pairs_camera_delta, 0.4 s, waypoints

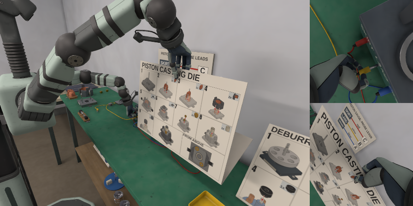R 74 -90 549, 5 91 42, 62 -36 70, 0, tips 13 32 104, 18 43 106, 4 40 103, -10 39 102. L -109 102 1150, 76 65 -7, 48 -63 -61, 3, tips 13 -28 90, 15 -48 92, 6 -38 53, -9 -37 47. Base. Camera 570, 0 -93 -38

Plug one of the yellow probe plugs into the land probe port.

R: position x=+0 y=-1 z=-1 rotation rx=+0.0 ry=+0.0 rz=-0.1 thumb thumb_x=+3 thumb_y=+40 thumb_z=-27 index index_x=-4 index_y=-23 index_z=-12 middle middle_x=+1 middle_y=-13 middle_z=-10 ring ring_x=+1 ring_y=-3 ring_z=-1 | L: position x=+7 y=-3 z=+6 rotation rx=+0.4 ry=+0.8 rz=-0.5 grip=-3 thumb thumb_x=+3 thumb_y=-10 thumb_z=-4 index index_x=+2 index_y=+10 index_z=-6 middle middle_x=+0 middle_y=+0 middle_z=+0 ring ring_x=+0 ring_y=+0 ring_z=+0 | base forward=+0 left=+0 turn_left=+0.0
